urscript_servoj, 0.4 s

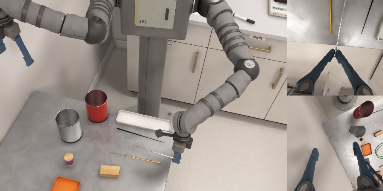R joints 100 -10 69 93 20 146 57, 447 -509 390, 0 0 -100, 37 93 0, 124. L joints 77 29 -94 78 -128 89 -79, 615 162 34, 7 -1 -100, -97 23 -7, 4. Camera 1302 53 1267, -64 -4 -77, -11 99 3
servoj([1.7465, -0.1806, 1.2086, 1.6212, 0.3463, 2.5427, 0.9903]) # right
rq_move(0) # right
servoj([1.3430, 0.5090, -1.6377, 1.3556, -2.2348, 1.5554, -1.3816]) # left
rq_move(247) # left

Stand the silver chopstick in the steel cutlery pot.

servoj([1.4273, 0.6212, -1.6213, 1.7324, -2.3951, 1.4090, -1.3699]) # left
rq_move(255) # left
